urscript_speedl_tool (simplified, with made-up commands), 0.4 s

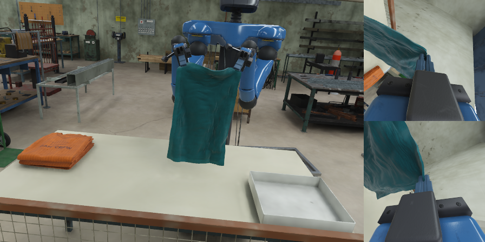R 20 182 1219, 13 36 -92, -31 -87 -39, 3. L 254 181 1199, -40 36 -84, 10 -90 -43, 5. Base. Camera 736, 2 35 94, 100 -6 0

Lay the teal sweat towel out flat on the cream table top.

right: speedl(in_tool([0.000, 0.000, 0.000, 0.00, 0.00, 0.00]), a=5)
right: rq_move(255)
left: speedl(in_tool([0.000, 0.000, 0.000, 0.00, 0.00, 0.00]), a=5)
left: rq_move(237)
set_base([0.025, -0.192, -0.006])
